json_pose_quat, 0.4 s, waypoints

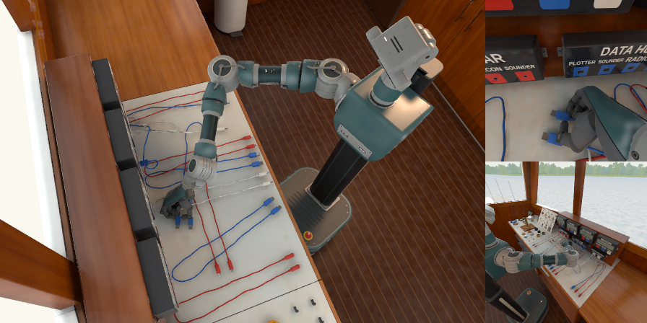R 658 -193 825, 24 50 -83, 70 -69 -21, 11, tips 17 29 106, 18 66 108, 7 44 74, -10 40 66, -22 39 59. Base. Camera 810 165 1985, -36 -30 -89, -75 65 8
{"arm": {"position": [0.658, -0.193, 0.825], "rotation": [0.196, -0.894, -0.344, -0.210], "gripper": 0.011, "thumb": [0.017, 0.029, 0.106], "index": [0.018, 0.066, 0.108], "middle": [0.007, 0.044, 0.074], "ring": [-0.010, 0.040, 0.066], "little": [-0.022, 0.039, 0.059]}, "base": [0.000, 0.000, 0.000]}

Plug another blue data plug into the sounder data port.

{"arm": {"position": [0.672, -0.207, 0.817], "rotation": [0.116, -0.889, -0.369, -0.244], "gripper": 0.012, "thumb": [0.017, 0.028, 0.106], "index": [0.017, 0.067, 0.108], "little": [-0.021, 0.040, 0.058]}}
